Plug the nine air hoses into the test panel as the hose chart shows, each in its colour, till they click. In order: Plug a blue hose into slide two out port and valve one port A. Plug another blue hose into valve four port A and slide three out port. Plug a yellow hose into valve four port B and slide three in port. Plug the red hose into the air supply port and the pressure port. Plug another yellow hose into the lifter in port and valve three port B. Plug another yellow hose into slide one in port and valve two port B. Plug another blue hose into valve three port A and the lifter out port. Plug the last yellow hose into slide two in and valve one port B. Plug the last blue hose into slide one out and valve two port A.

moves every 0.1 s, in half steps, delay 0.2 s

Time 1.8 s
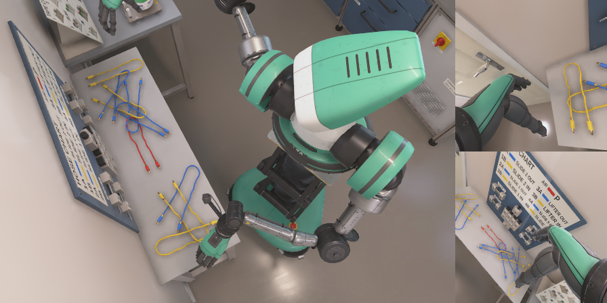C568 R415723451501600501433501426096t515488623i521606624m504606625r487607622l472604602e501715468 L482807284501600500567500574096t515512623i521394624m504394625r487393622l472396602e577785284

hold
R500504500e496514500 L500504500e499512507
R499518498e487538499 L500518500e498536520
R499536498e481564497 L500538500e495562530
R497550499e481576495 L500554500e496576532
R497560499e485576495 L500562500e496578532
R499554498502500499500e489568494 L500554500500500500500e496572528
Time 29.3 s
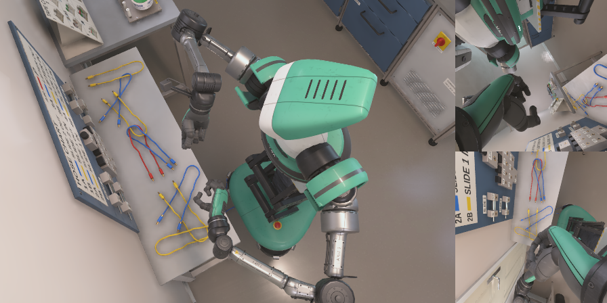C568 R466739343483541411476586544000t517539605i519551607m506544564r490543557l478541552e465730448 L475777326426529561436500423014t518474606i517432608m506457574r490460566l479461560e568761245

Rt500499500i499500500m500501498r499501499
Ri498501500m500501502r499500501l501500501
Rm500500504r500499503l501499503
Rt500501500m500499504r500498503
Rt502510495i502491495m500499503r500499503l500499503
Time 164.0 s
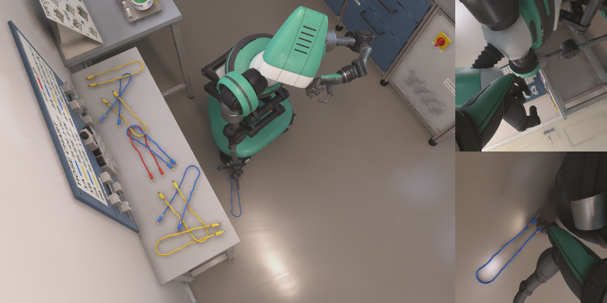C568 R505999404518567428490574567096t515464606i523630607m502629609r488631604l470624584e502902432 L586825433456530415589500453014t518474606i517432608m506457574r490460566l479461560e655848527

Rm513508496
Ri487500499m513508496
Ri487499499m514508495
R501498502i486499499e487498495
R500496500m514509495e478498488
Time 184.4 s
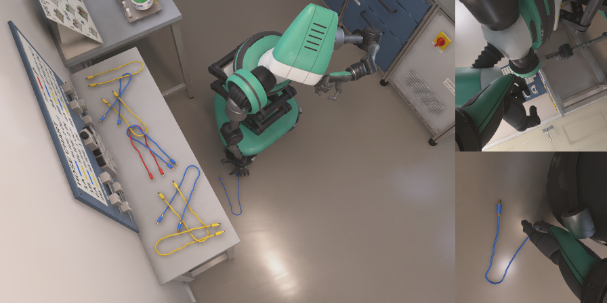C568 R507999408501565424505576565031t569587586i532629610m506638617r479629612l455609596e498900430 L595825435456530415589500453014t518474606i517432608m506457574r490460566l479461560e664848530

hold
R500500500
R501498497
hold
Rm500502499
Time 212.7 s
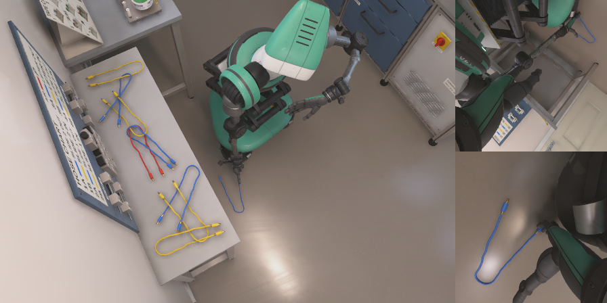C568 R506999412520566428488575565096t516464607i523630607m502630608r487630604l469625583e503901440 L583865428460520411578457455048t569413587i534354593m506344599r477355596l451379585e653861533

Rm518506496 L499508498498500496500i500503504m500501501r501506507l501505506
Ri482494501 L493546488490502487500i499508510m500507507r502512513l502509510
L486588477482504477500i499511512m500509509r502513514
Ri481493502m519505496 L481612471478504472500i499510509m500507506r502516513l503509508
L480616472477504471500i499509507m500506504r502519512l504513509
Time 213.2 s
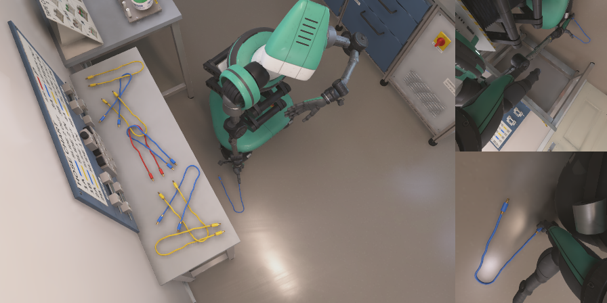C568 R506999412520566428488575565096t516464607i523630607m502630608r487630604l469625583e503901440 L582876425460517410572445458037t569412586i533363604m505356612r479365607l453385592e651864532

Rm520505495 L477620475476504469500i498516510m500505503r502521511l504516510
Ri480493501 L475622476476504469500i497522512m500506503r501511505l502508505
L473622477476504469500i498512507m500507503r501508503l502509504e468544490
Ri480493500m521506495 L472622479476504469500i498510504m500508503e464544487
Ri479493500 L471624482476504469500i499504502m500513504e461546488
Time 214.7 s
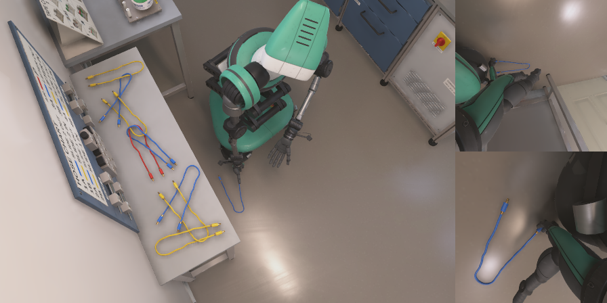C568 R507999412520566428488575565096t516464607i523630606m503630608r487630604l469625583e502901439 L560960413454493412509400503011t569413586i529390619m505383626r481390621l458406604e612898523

L471586497
L473578498
L475570497
L478564500
L484552498
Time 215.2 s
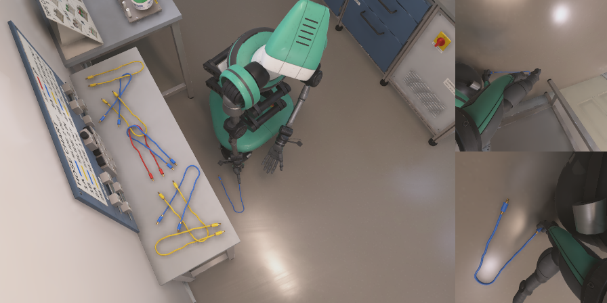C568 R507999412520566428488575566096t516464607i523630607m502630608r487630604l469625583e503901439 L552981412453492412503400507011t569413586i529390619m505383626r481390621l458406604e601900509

Rm524506494 L491530499
Ri477492501 L497510499
hold
hold
Ri498500500m502500500
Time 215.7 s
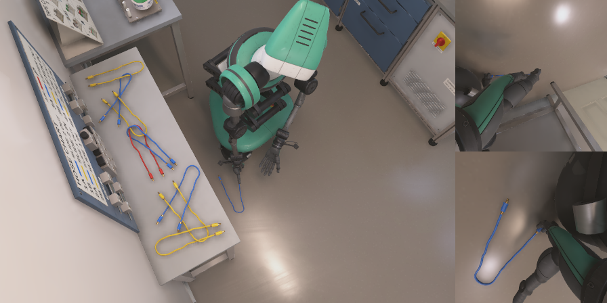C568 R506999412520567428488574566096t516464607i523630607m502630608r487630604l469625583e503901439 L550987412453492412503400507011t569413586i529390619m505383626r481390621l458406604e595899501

hold
Ri497500500
Ri496500499m503501499
Rm504502499
hold
Ri495499500m505502500
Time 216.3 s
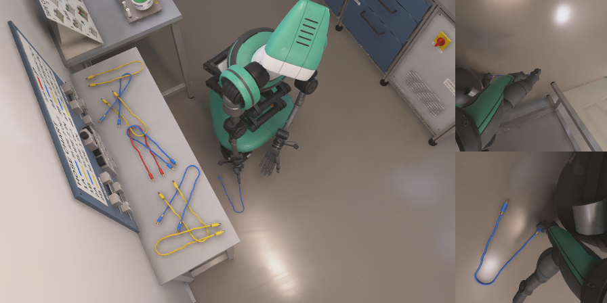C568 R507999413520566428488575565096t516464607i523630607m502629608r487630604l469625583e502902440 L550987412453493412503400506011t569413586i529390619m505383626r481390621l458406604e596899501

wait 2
Ri494499500m506502499
Lm500501500
Ri493499500
Ri493499501m507502500
Ri492499501
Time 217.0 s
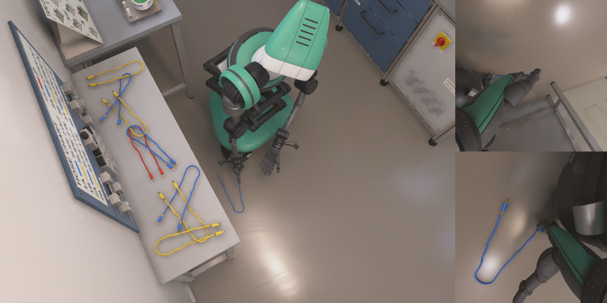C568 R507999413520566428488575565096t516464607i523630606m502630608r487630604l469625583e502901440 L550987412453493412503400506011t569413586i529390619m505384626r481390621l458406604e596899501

Rm508502499
hold
Ri491499500
Rm509503499
Ri490498500 Li500502501m500502501r500501500l501502501
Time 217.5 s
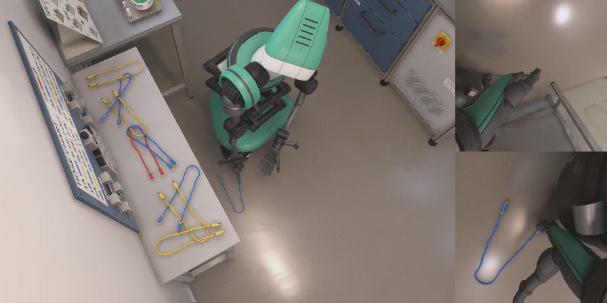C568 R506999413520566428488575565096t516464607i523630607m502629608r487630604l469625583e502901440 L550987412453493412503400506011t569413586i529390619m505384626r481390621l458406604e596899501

Li500501501r500500499l501501501
Rm510504498 Lt499499500i500503501m500503501r500502500l501502501
Ri489498499 Lt497497499i499503501m500504501r501504501l501503501
Lt495496499i499504501m500505501r501506502
Ri488498500m511504498 Lt501501500m500501500r500503501
Lt503502501i500501500
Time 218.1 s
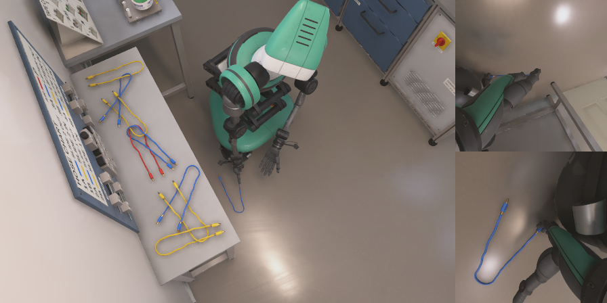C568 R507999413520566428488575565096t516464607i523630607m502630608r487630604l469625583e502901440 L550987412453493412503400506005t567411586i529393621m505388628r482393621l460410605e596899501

hold
Ri487497500m512503498
Ri498499501m502500500
hold
Ri497499501m503501500
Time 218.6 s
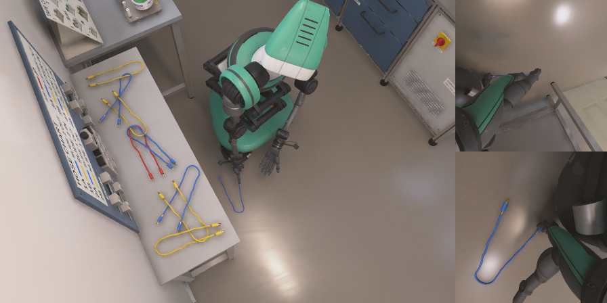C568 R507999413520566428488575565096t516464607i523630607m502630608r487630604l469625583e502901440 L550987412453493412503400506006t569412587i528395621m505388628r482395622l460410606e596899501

hold
Ri496500500
Rm504502499
Ri495499499
Rm505502499
Ri494499499
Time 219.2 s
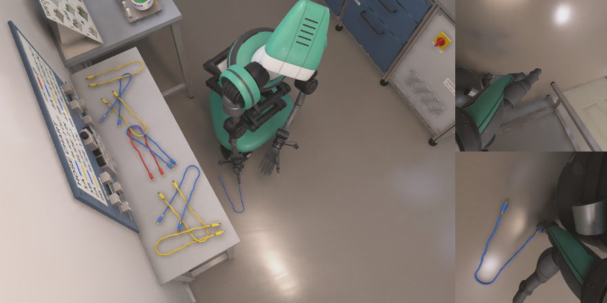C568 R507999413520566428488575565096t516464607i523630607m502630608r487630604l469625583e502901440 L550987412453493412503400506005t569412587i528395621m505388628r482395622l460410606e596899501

Ri494499500m506502499
Ri493499501
Rm507502499
R507498491503504497500
R523498471510512492500i492499501
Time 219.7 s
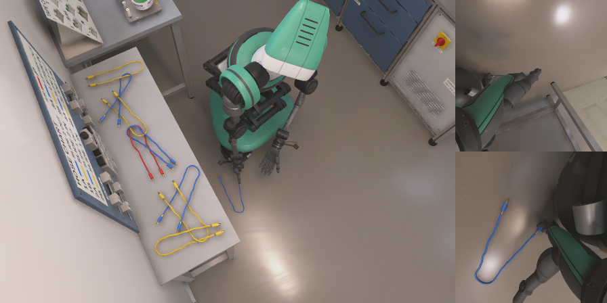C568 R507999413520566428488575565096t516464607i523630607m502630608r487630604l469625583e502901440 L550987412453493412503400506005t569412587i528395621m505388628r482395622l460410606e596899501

R542490444520522485500i492498501m507502500
R557478423531530481500i491497501
R566458408541536479500m508501499
R569434409549540482500m509501499e470450380
R560406415556540490500i490497501e463436379
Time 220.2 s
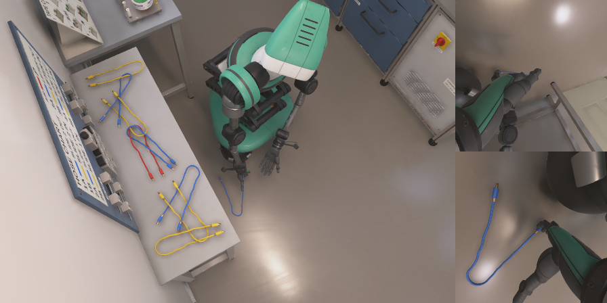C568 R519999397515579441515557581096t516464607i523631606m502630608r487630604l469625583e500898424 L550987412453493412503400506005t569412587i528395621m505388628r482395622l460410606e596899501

R544384428559538497500m509502499
R527372445555534503500i489496501
R512376465549528508500m510502499
R502392480541522511500
R497420488530514509500i488496502
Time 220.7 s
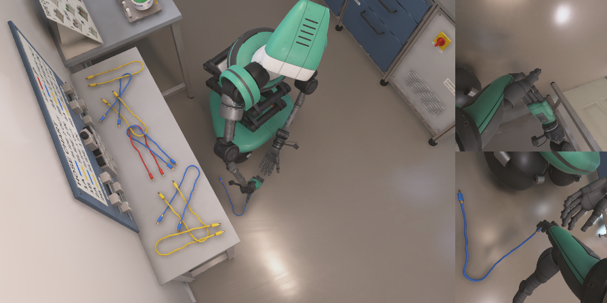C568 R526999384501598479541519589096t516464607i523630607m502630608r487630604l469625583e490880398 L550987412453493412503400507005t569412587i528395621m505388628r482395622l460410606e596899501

R497454497518508506500m511502499
R496482500
Ri487496501
Rm512502498
hold
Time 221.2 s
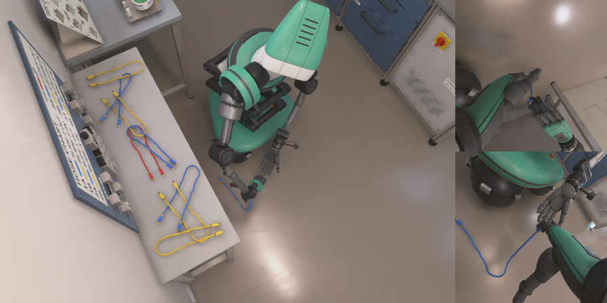C568 R525995384497599489545511589096t516464607i523630607m502630609r487630604l469625583e487873393 L550987412453493412503400506005t569412587i528395621m505388628r482395622l460410606e596899501

Ri486495501
Ri486495500m513502498
Ri485495500
hold
Rm514502498
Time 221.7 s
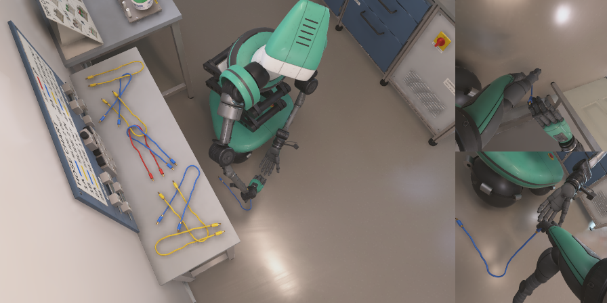C568 R525995384497599490545511589096t516464607i523630607m502630608r487630604l469625583e487873393 L550987412453493412503400506005t569412587i528395621m505388628r482395622l460410606e596899501

Ri484496501
hold
R508498510502502499500m515502498
R530498542504504498500i483495500
R549500573506508498500
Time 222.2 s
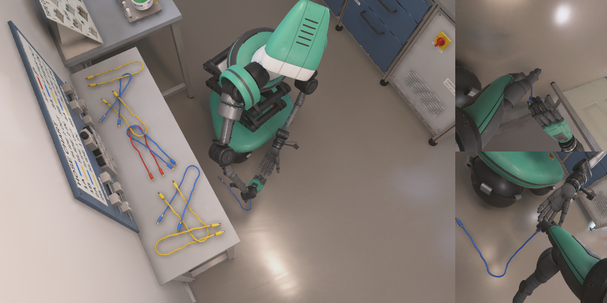C568 R526995384497599490545510589096t516464607i523630607m502630608r487630604l469625583e487873393 L550987412453493412503400506005t569412587i528395621m505388628r482395622l460410606e596899501

R556506587506510498500m516502497
R546510580504510498500i482495500
R534516562
R520516539m517502498
R509510518i481494500 Lm500500501
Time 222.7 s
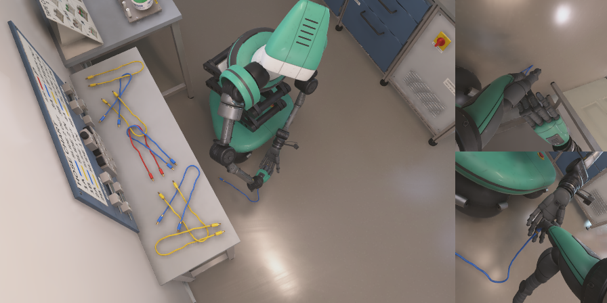C568 R537998403498600493551507585096t516464607i523630607m502630607r487630604l469625583e489875394 L550988412453493412503400506006t569412587i528395621m506388628r482395622l460410606e596899501

hold
Ri480494500m518503498
R500500500i480494501 Lm500502501
hold
Ri479494501m519503498 Lm499503500
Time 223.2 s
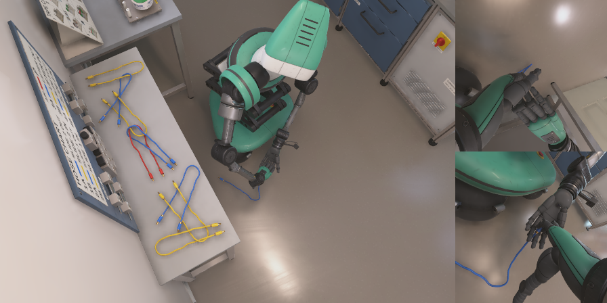C568 R538998404498600493551507586096t516464607i523630607m503630608r487630604l469625583e490877395 L550988412453493412503400506006t569412587i528395621m506387628r482395622l460410606e596899501

hold
Ri478494500
Rm520503498
Ri477493500
Rm520503497 Lm500501501
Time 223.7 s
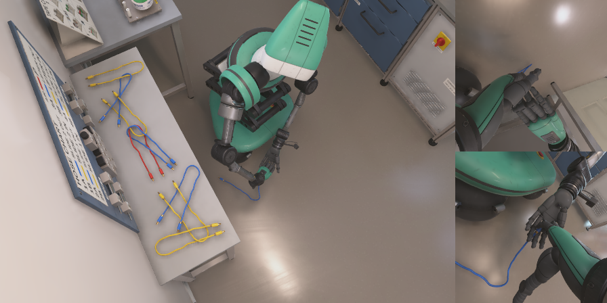C568 R538998404498600494551507586096t516464607i523630607m503630609r487630604l469625583e490877395 L550988412453493412503400506005t569412587i528395621m505388628r482395622l460410606e596899501

hold
Ri477493499m521503496
hold
hold
hold
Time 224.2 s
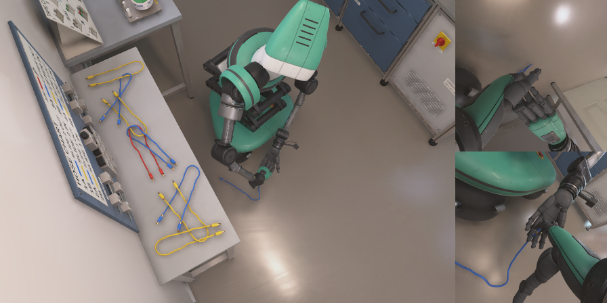C568 R538998404498600494551506586096t516464607i523630607m503630608r487630604l469625583e490877395 L550988412453493412503400506006t569412587i528395621m506388628r482395622l460410606e596899501

Ri477493500m522503496 Lm499502501
hold
hold
Rm523503496
hold
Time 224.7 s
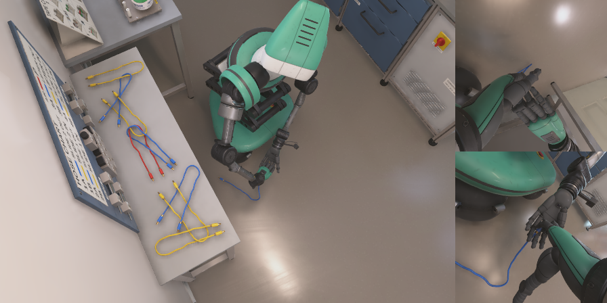C568 R538998404498600494551506586096t516464607i523630607m503630608r487630604l469625583e490877395 L550988412453493412503400506005t569412587i528395621m505388629r482395622l460410606e596899501

Lm500502500
hold
Ri477492501
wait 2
Lm499500500
hold
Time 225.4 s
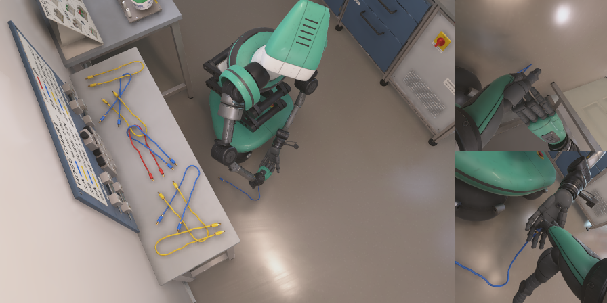C568 R538998404498600494551507586096t516464607i523630607m503630608r487630604l469625583e490877395 L550988412453493412503400506005t569412587i528395621m506389628r482395622l460410606e596899501

hold
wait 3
Lm500500501
hold
Rm523504497
Ri477491501
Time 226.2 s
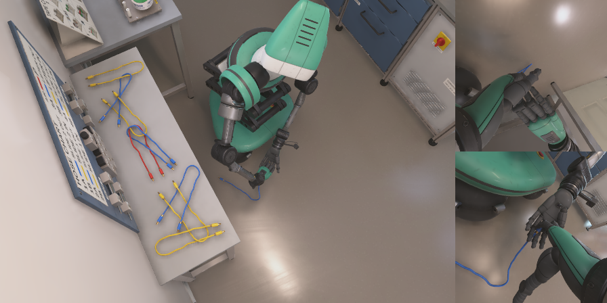C568 R538998404498600494551507586096t516464607i523630607m503630608r487630604l469625583e490877395 L550988412453493412503400506006t569412587i528395621m505387628r482395622l460410606e596899501

Lm500502500
Rm523503496
Lm499502500
hold
hold
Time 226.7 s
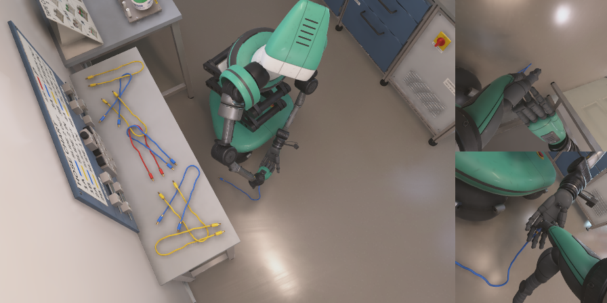C568 R538998404498600494551506586096t516464607i523630607m503631609r487630604l469625583e490877395 L550988412453493412503400507006t569412587i528395621m506388628r482395622l460410606e596899501

Rm523502495
hold
hold
hold
Rm523502496
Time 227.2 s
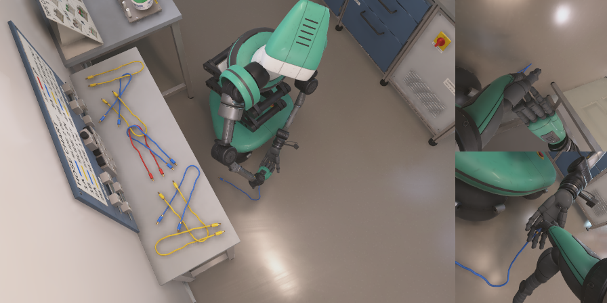C568 R538998404498600494551507586096t516464607i523630607m503631608r487630604l469625583e490877395 L550988412453493412503400507005t569412587i528395621m506388628r482395622l460410606e596899501

hold
hold
hold
Lm498501501
hold
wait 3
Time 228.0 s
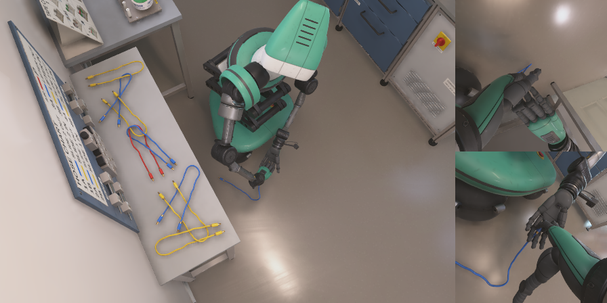C568 R538998404498600494551506586096t516464607i523630607m503631608r487630604l469625583e490877395 L550988412453493412503400507006t569412587i528395621m505388628r482395622l460410606e596899501

Rm523501496
hold
Lm499501500
Rm523502497 Lm500501500
hold
hold
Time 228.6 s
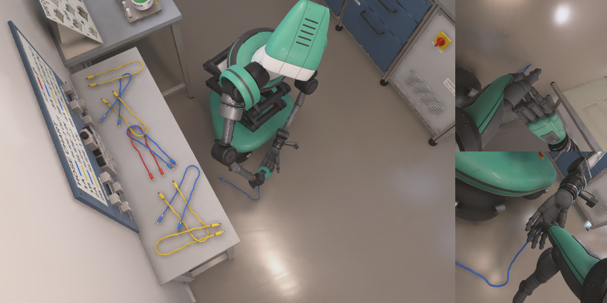C568 R538998404498600494551506586096t516464607i523630607m503630608r487630604l469625583e490877395 L550988412453493412503400507005t569412587i528395621m505388628r482395622l460410606e596899501

hold
hold
Lm499501500
Ri477492500
hold
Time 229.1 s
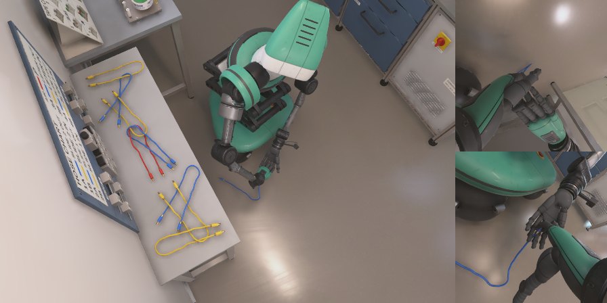C568 R538998404498600494551507586096t516464607i523630607m503630608r487630604l469625583e490877395 L550988412453493412503400507005t569412587i528395621m506388628r482395622l460410606e596899501

hold
hold
Lm500499500
Ri477492501 Lt499499499i500495499m500498500
Lt496494496i499488496m499492498r500494498l499498499
Lt493489491i499471485m499475488r501488496l499490497
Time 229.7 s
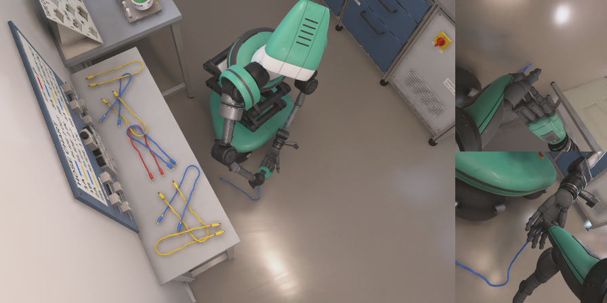C568 R538998404498600494551507586096t516464607i523630607m503630608r487630604l469625583e490877395 L550988412453493412503400507006t569412587i528395621m506388628r482395622l460410606e596899501

Rm523501497 Lt494489490i498469479m498469482r500471485l500480491
Lt493491493m499473481r501468480l500472483
Lt493494497i499490490m499484486r501480486l502482487
Lt493497499i500496496m499492492r500489490l501490491
Lt497498500i500504503m499498498l501495495
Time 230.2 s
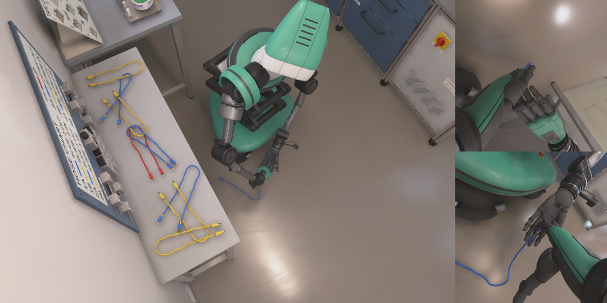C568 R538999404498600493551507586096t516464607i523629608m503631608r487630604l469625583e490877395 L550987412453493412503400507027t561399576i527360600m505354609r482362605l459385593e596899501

Ri477494499 Lt502501501i498524514m500514510r500504503l500498499
Rm523498498 Lt506505503i497546513m500541516r502528514l502513508
Ri497504497m504496502 Li497549503m500553509r504550512l505535512
Ri506507497m491496504 Lt504504502i498536493m500544495r504551500l506543504
Ri508507496m489496504 Lt505503501m500526492r502534493l505533496
